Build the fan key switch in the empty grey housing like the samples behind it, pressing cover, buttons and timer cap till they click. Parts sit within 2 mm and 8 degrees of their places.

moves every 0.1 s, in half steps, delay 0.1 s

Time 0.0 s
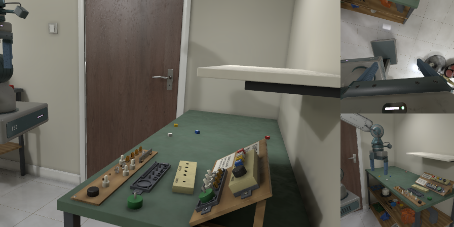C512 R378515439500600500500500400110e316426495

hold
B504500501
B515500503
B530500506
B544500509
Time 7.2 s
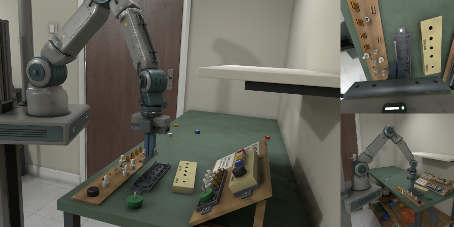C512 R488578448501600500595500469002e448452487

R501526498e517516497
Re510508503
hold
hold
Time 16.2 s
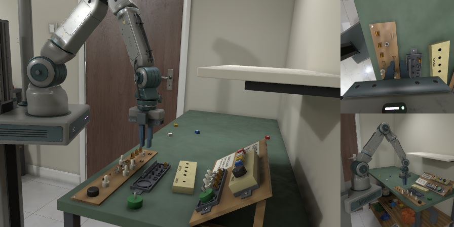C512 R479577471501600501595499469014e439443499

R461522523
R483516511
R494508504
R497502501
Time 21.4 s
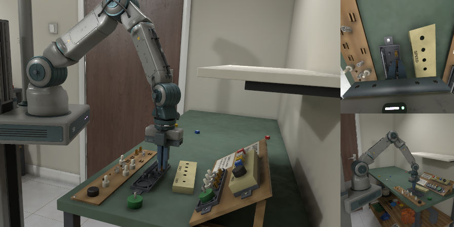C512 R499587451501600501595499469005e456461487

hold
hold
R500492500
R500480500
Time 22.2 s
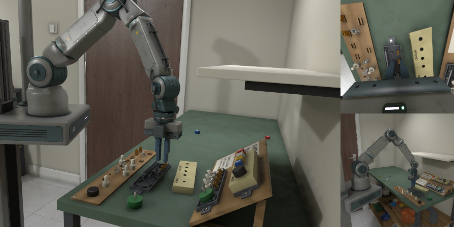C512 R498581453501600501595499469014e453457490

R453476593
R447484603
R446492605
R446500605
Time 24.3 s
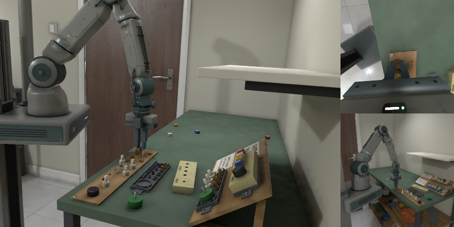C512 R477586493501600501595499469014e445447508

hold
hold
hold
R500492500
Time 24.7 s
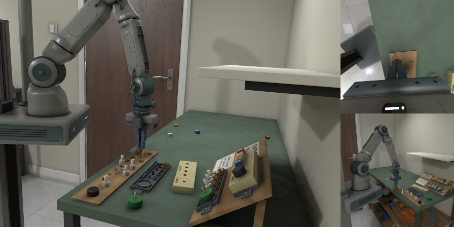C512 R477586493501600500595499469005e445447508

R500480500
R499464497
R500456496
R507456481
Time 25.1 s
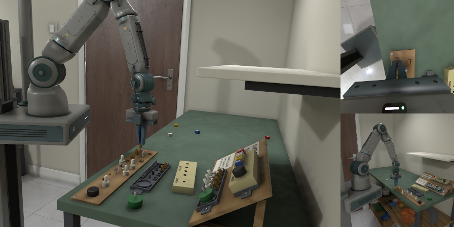C512 R477580492501600501595499469005e440443510

R518462455
R530470423
R539480397e518512460
R544488383e531522453
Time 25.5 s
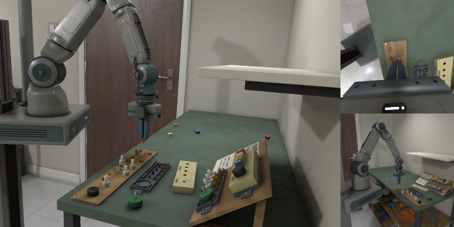C512 R481574482501600501595499469005e438442507

R548494381
R545500381
R544506383
R540514399
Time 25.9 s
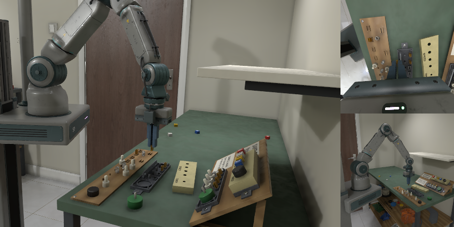C512 R491573458501600501595500469005e445447496

R533518422
R521528450
R508538475e524532483
R504542493
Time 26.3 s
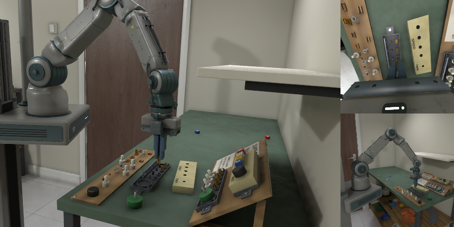C512 R496578444501600501595499469005e451455486

R500536500
R500524500
hold
hold
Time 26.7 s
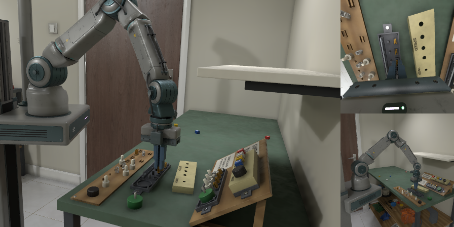C512 R497584443501600501595499469005e454460485

R499500502
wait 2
R500502500
R500504500
R500506500
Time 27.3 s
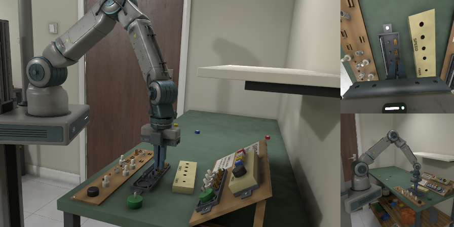C512 R497585443501600501595499469005e455460484

R500508500
R500508500
R500510500
R500512500
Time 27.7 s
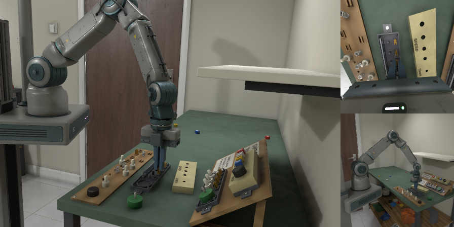C512 R497585443501600500595499469005e455460484

hold
hold
R501508503
R501504503
hold
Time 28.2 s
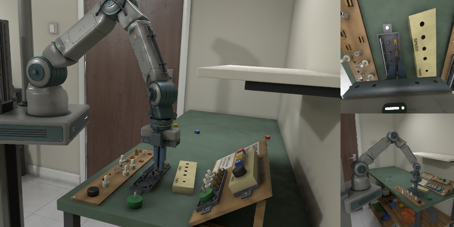C512 R497585443501600500595499469005e455460484

R502504505
R500504500
R498506499
R499506497
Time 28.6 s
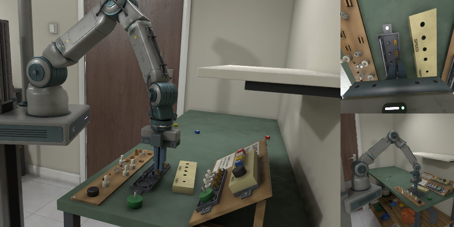C512 R497586444501600500595499469005e455461484

hold
hold
hold
R500500500500500500510
R500500500500500500509
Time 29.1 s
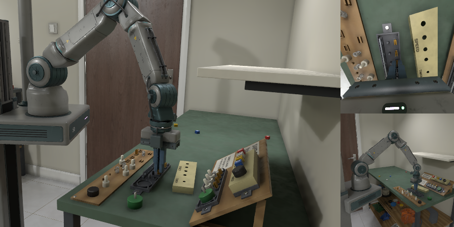C512 R497587443501600501595499469005e455461484

hold
hold
R500492500
R500478500
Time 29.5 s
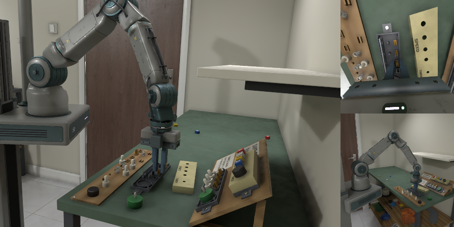C512 R497587443501600501595499469014e455461484

R499466502
R496460507
R487462525
R471468553
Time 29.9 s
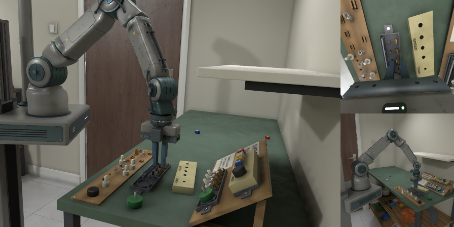C512 R496581444501600501595499469014e453458485

R456478581
R446486601e463454560
R442494609
R439500610
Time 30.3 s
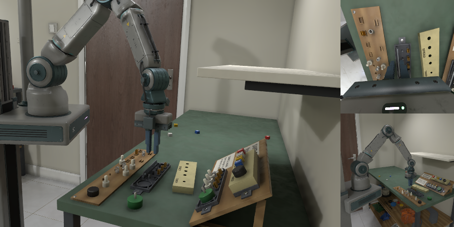C512 R489576458501600500595499469014e446449494

R444508601
R451514587
R465518565
R479518541
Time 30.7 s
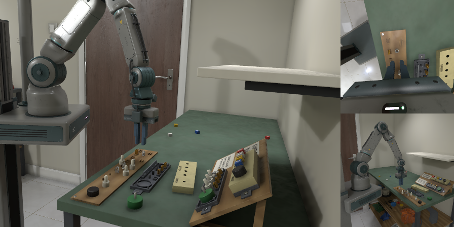C512 R476578480501600500595499469014e439442504

R490516520
hold
hold
hold
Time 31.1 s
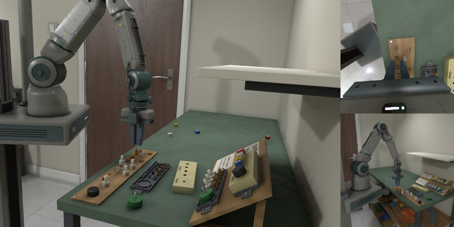C512 R474580484501600500595499469014e439443505

R500514500
R500528500
R501532498
R501526498
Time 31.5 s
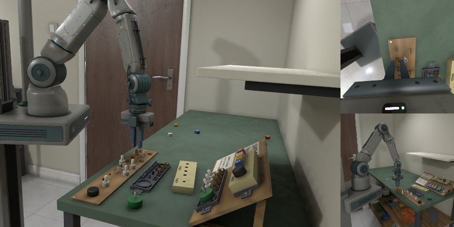C512 R474584484501600501595499469014e441444504

R498514499
hold
hold
hold
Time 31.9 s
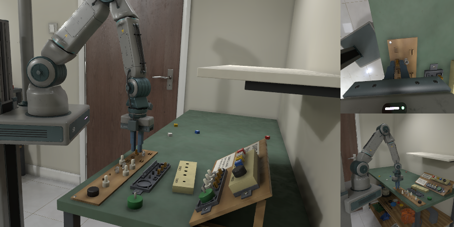C512 R474586484501600501595499469014e444447502

R500500500500500500486
hold
hold
hold
R500492500
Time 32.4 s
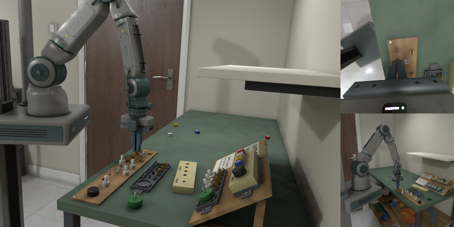C512 R474586484501600501595499469005e444447502

R500480500
R501466498
R501456498e471476526
R509454482e474480516
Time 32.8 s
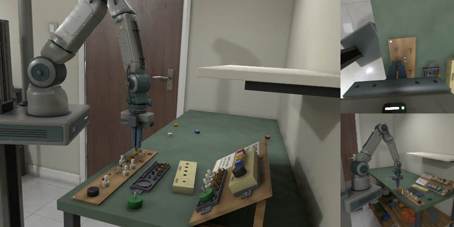C512 R474580483501600501595499469005e440443504

R519462458e486490497
R530472423
R540480399
R547488387
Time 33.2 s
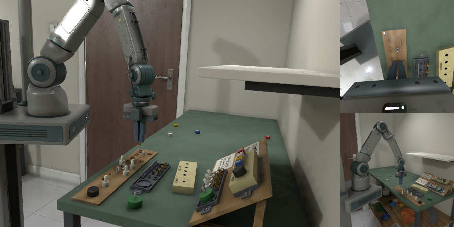C512 R478574473501600501595499469005e438442503

R548494383
R548500383e539540446
R547506387
R540514404
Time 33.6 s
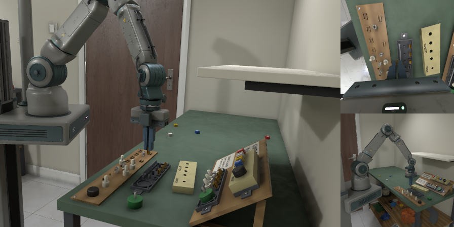C512 R490574447501600501595500469005e447450489

R530520423
R520528452
R511538479
R504542493
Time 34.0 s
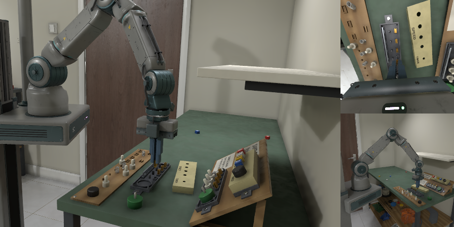C512 R494579436501600501595499469005e452458481

R501536498
R500524500
hold
hold
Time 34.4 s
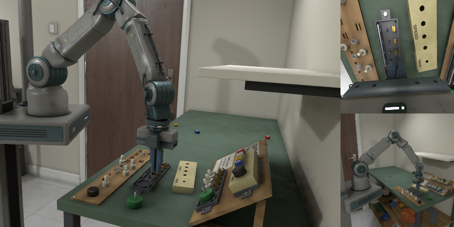C512 R494585436501600501595499469005e454461480

R500500500
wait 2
R500502500
hold
R500506500
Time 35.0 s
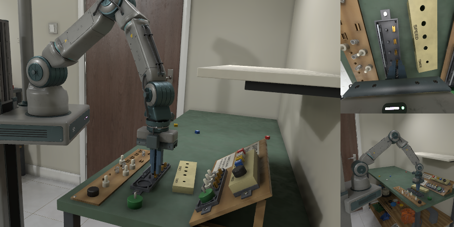C512 R494585436501600501595499469005e454461480

R499508502
R499510502
R499512502
hold
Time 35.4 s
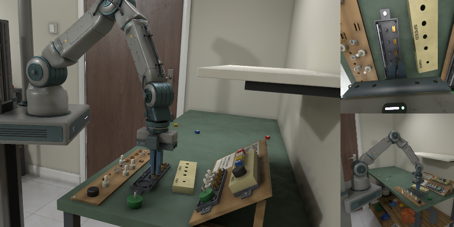C512 R494585436502600500595498469005e454461479

hold
R499508502
R496504503
hold
R495504504
R500506500
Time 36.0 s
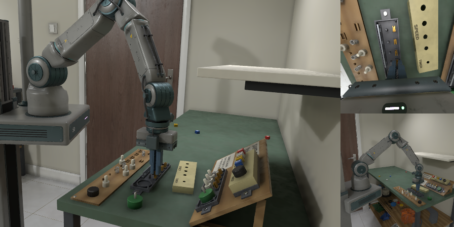C512 R494586436502600500595499469005e454461479

R501508498
hold
hold
hold
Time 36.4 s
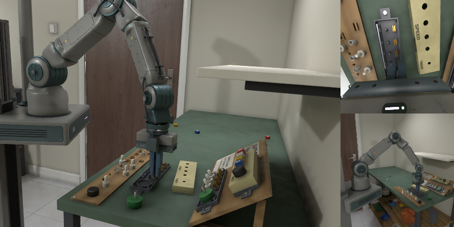C512 R494587436501600501595499469005e454462479

R500500500500500500515
hold
hold
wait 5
R500492500
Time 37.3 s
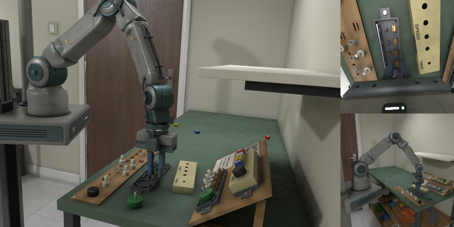C512 R494587436501600501595499469020e454462479

R500478500
R499464502500502500500e491480518
R493456505500506500500
R477460515500518500500
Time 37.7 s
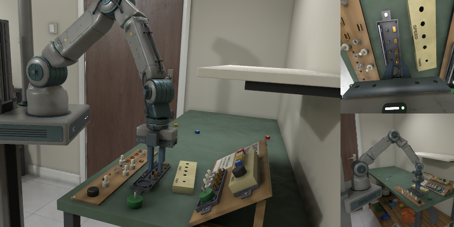C512 R494582436501600501595499468020e453460480

R449466530500536500500
R427478546500554500500
R414490555500568500500
R415504553502568501500
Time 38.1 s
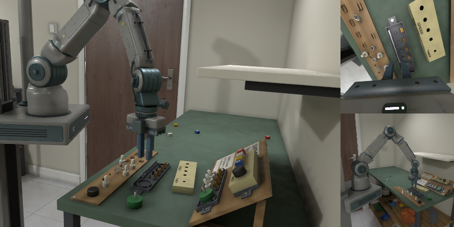C512 R483576443502600500582499443020e447452486

R424512547502558501500
R444518534499542502500e494492521
R467520521499526502500e504502513
R486518511499512502500
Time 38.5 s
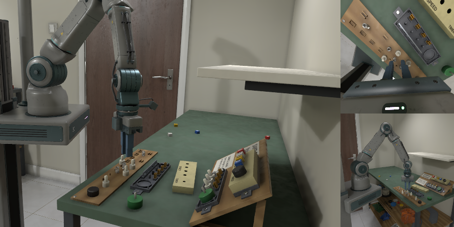C512 R469579451501600500555499416020e443447493

R495510502
R497502501502500501500
hold
hold
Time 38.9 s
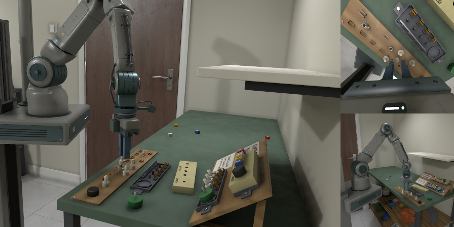C512 R468580452501600500553500415020e444447492

R500518500
R502534501
R500540500
R501530498
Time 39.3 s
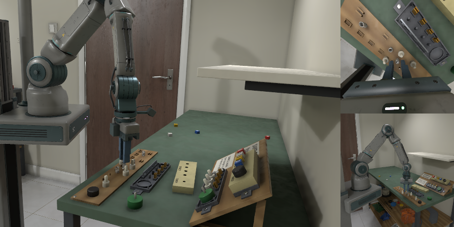C512 R469585452501600500553500415020e445449491

R500516500
hold
hold
hold
R500500500500500500488
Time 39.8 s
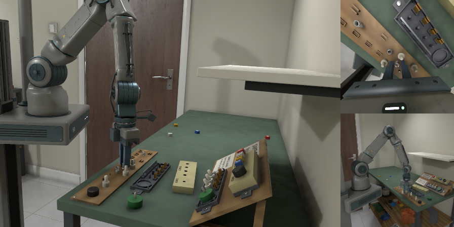C512 R469588452501600500553500415020e447451488

hold
hold
hold
R500492500500500500496
R500478500
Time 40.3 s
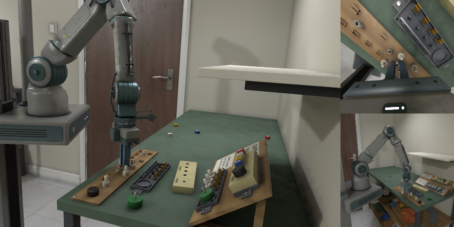C512 R469588452501600500553500415012e447451488

R500462500
R500450500500502500500
R515448506500512500500
R542456510500528500500
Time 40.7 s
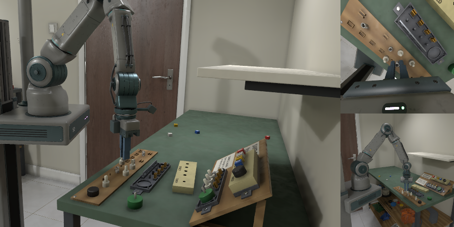C512 R469579452501600500552500415012e444447492

R572472517500548500500e526516558
R596488522500566500500
R603500523500572500500
R596512522500568500500
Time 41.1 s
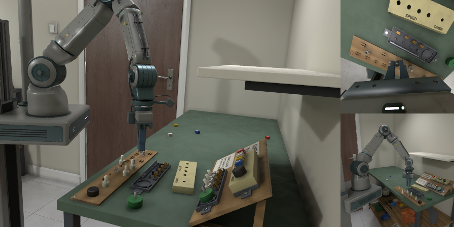C512 R484574456501600500519500402012e447449502

R572524517500552500500
R545536509500532500500
R521540504501514498500
R506536501
